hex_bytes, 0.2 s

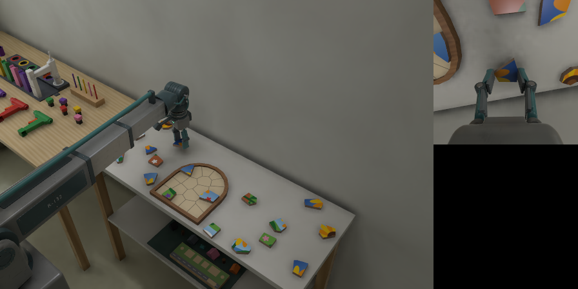R -160 1069 1234, 0 100 0, -61 0 79, 46. Base. Camera 1116, -1 66 75, 100 2 0

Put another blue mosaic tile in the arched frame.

80174D78E8028029398FF800800800
